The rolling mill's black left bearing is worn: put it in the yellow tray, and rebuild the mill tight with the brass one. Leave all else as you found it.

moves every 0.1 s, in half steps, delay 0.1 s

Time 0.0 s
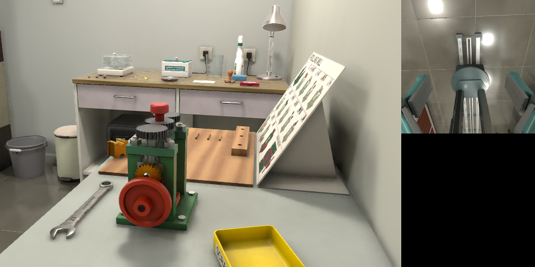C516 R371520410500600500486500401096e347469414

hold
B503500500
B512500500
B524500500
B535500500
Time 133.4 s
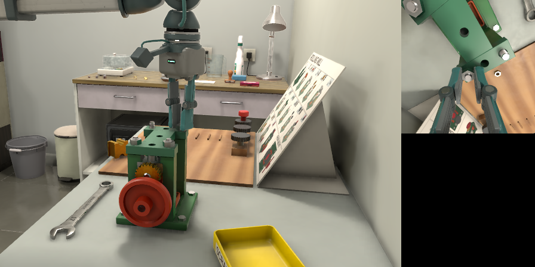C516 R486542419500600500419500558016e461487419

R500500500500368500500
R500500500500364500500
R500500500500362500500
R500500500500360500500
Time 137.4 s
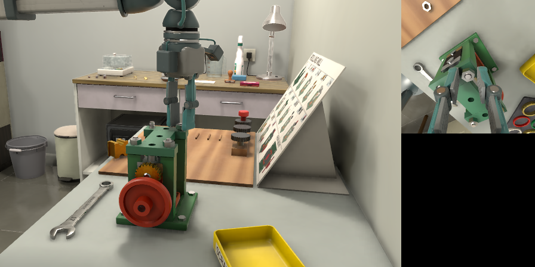C516 R486542419500600500570500428025e461487419

R500500500500638500500
R500500500500640500500
R500500500500640500500
R500500500500640500500
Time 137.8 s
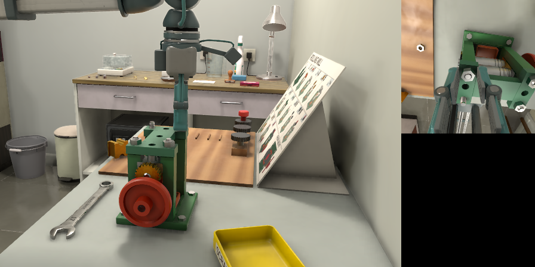C516 R486542419500600500494500400025e461486419

R500500500500640500500
R500500500500640500500
R500500500500640500500
R500500500500638498500
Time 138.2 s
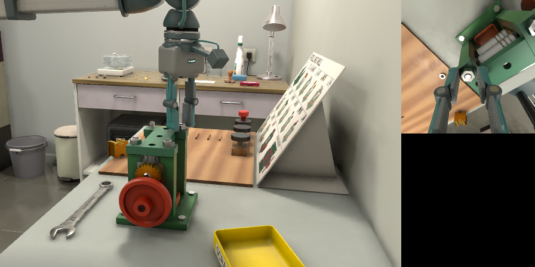C516 R486542419500600500422500438025e461486419

R500500500500638498500
R500500500500640498500
R500500500500638500500
R500500500500624500500
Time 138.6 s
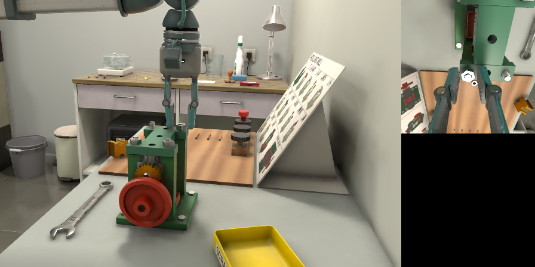C516 R486542419500600500401500516025e461486419

R500500500500602500500
R500500500500566500500
hold
hold
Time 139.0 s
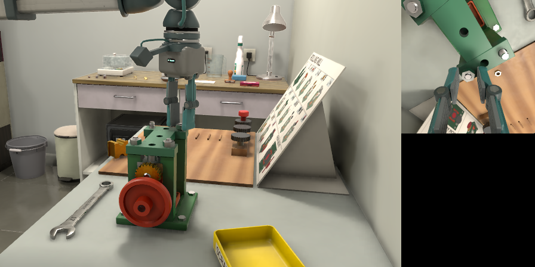C516 R486542419500600500425500566025e461486419

R500500500500502500475
hold
hold
hold
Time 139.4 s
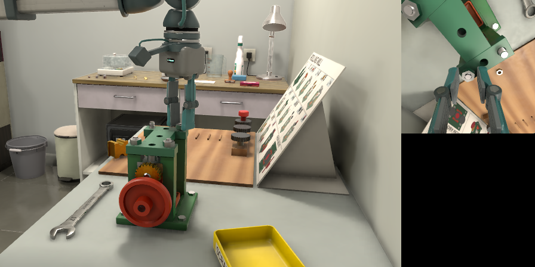C516 R486542419500600500426500568023e461486419

hold
hold
hold
hold
R500500500500458500500
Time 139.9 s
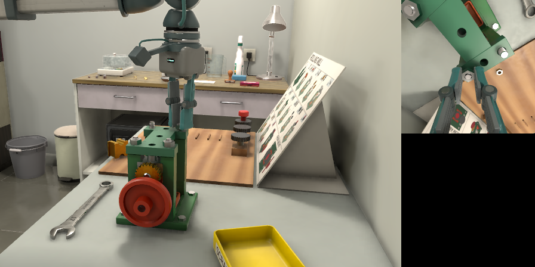C516 R486542419500600500426500568016e461486419

R500500500500416500500
R500500500500380500500
R500500500500368500500
R500500500500362500500
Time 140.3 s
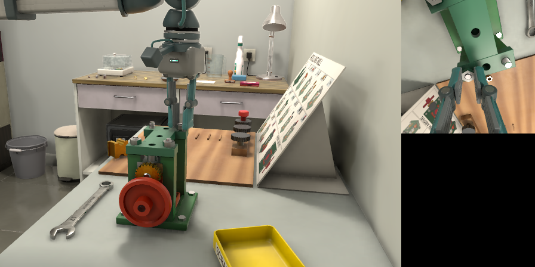C516 R486542419500600500406500535016e461486419

R500500500500362500500
R500500500500362500500
R500500500500360500500
R500500500500360500500
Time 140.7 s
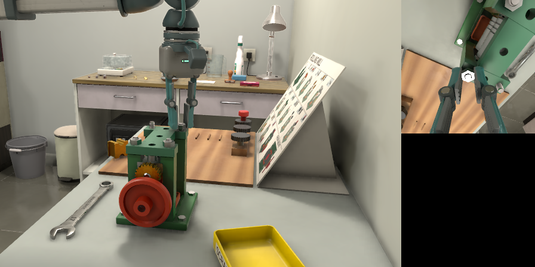C516 R486542419500600500411500455016e461486419

R500500500500360500500
R500500500500360500500
R500500500500360500500
R500500500500360500500
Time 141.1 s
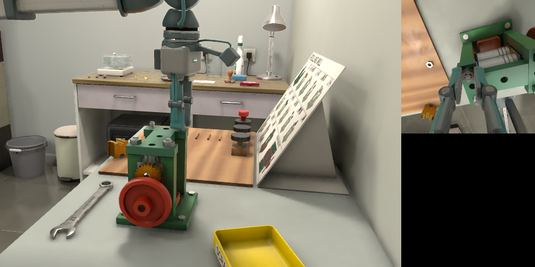C516 R486542419500600500474500403016e460486419

R500500500498362500500
R500500500498362500500
R500500500500360500500
R500500500500360500500
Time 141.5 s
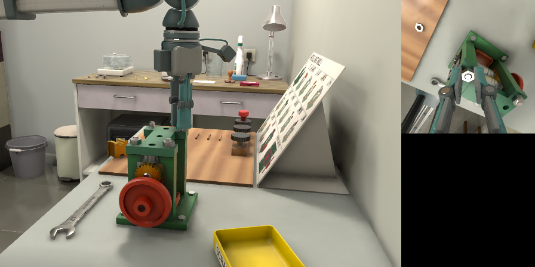C516 R486542419500600500554500416016e461486419

R500500500500360500500
R500500500498360500500
R500500500498360500500
R500500500500360500500
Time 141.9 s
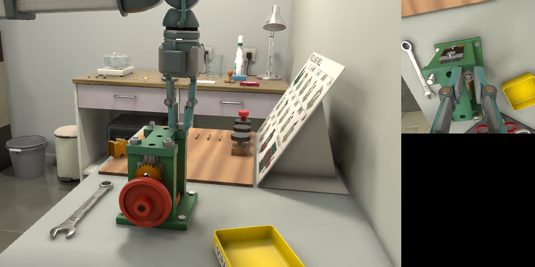C516 R486542419500600500599500483016e461486419

R500500500500360500500
R500500500500360500500
R500500500500364500500
R500500500500378500500
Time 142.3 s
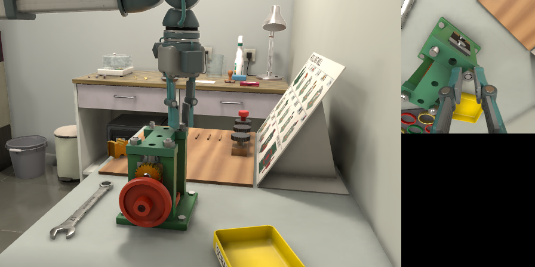C516 R486542419500600500578500562016e461486419

R500500500500398500510
R500500500500434500509
R500500500500466500500
hold
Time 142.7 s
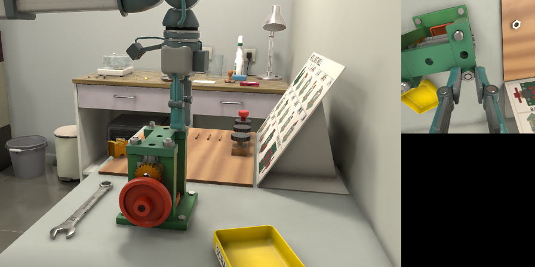C516 R486541419500600500526500596024e461486419

R500500500500504500500
R500500500500542500500
R500500500500584500500
R500500500500616500500
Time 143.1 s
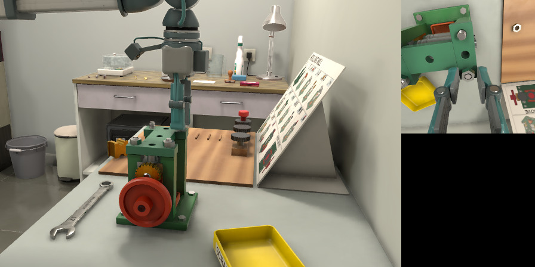C516 R486541419500600500528500596025e461486419

R500500500500632500500
R500500500500636500500
R500500500500638500500
R500500500500640500500
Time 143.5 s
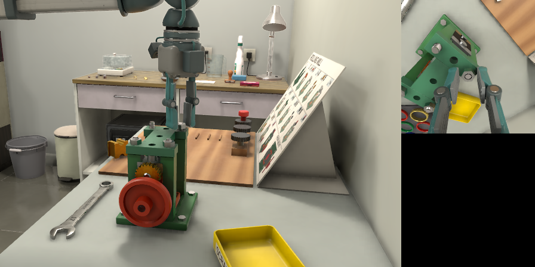C516 R486541419500600500585500553025e461486419

R500500500500640500500
R500500500500640500500
R500500500500640500500
R502500500500640500500
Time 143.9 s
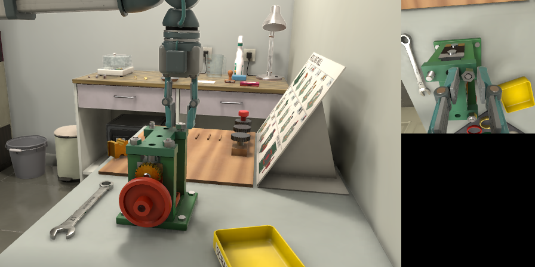C516 R486541419500600500596500472025e461486419

R502500500500640500500
R500500500500638500500
R500500500500638500500
R500500500500640500500
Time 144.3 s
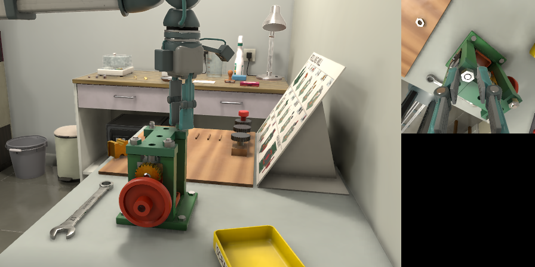C516 R486541419500600500544500410025e461486419

R500500500500640500500
R500500500500640500500
R500500500500640500500
R500500500500640500500
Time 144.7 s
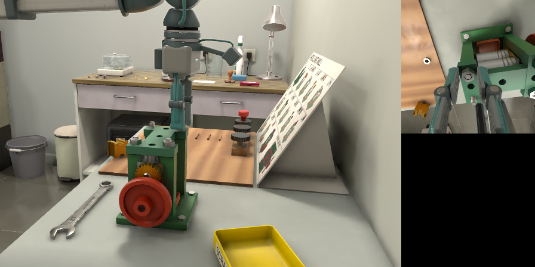C516 R486541419500600500463500407025e461486419

R500500500500638500500
R500500500500638500500
R500500500500640500500
R500500500500640498500
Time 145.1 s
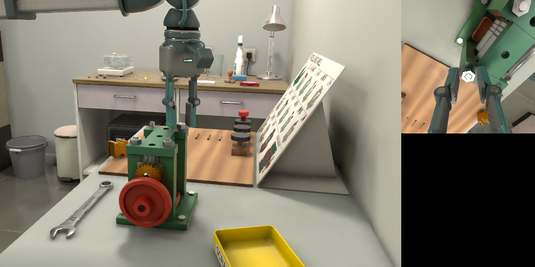C516 R486541419500600500407500464025e461486419

R500500500500638498500
R500500500500622500500
R500500500500602500500
R500500500500566500500
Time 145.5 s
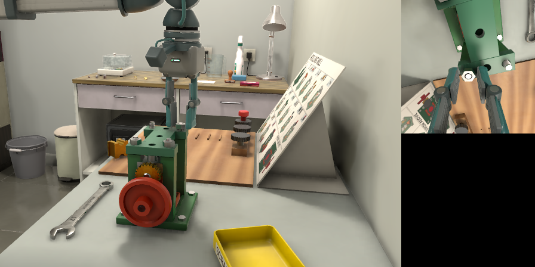C516 R486541419500600500410500543025e461486419

hold
hold
R500500500500502500475
hold
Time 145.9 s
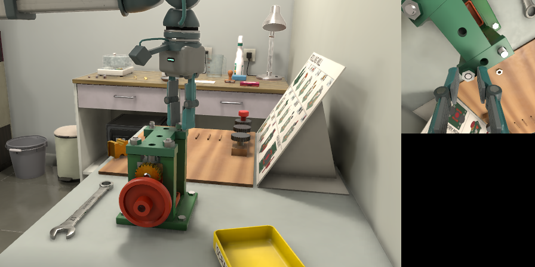C516 R486541419500600500426500567025e461486419

hold
hold
hold
hold
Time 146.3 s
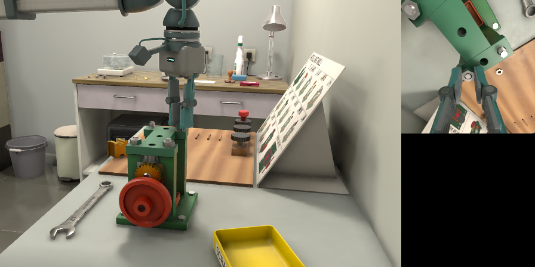C516 R486541419500600500426500568016e461486419

hold
hold
R500500500500458500500
R500500500500416500500
R500500500500382500500
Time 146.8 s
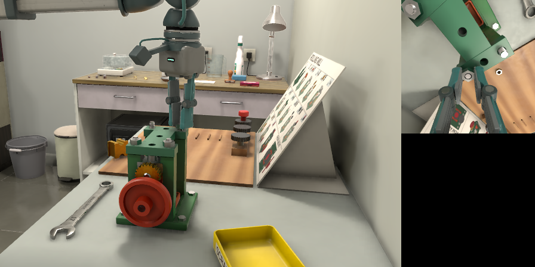C516 R486541419500600500423500564016e461486419

R500500500500368500500
R500500500500362500500
R500500500500360500500
R500500500500362500500
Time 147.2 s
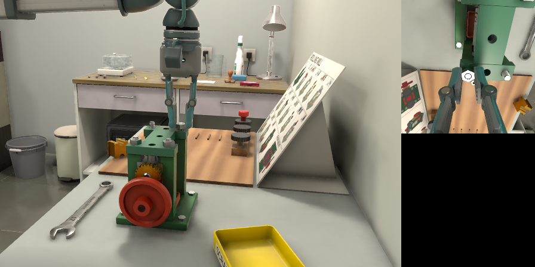C516 R486541419500600500400500494016e461486419

R500500500500362500500
R500500500500360500500
R502500500500360500500
R502500500500360500500
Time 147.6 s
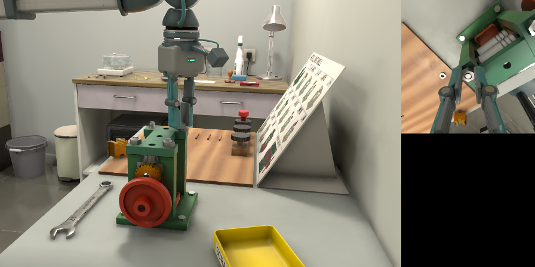C516 R486541419500600500437500422016e461486419

R502500500500360500500
R502500500500360500500
R502500500498360500500
R500500500500360500500
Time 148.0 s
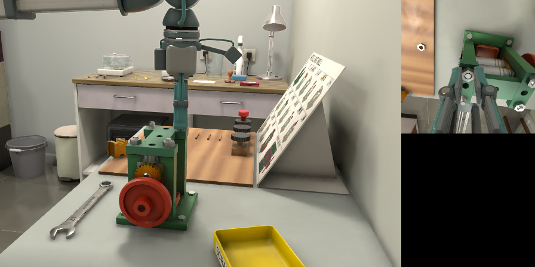C516 R486541419500600500515500401016e461486419

R500500500500362500500
R500500500500362500500
R500500500500360500500
R500500500500360500500
